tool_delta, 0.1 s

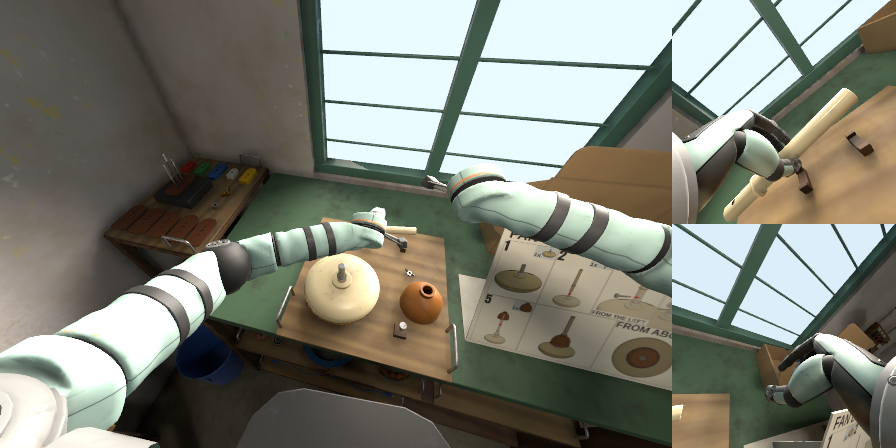R 288 377 402, 8 94 34, 75 -28 60, 15, tips 13 20 104, 13 58 105, 5 36 63. L 121 540 472, 18 96 23, -16 26 -95, 17, tips 13 -24 104, 18 -54 105, 3 -54 105. Base. Camera 640, -1 74 67, 100 1 0

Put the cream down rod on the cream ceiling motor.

R500499499500500500499t500500500i500500500m500499500 L494513451509523486485t501489497i500507498m500504499 B500500500
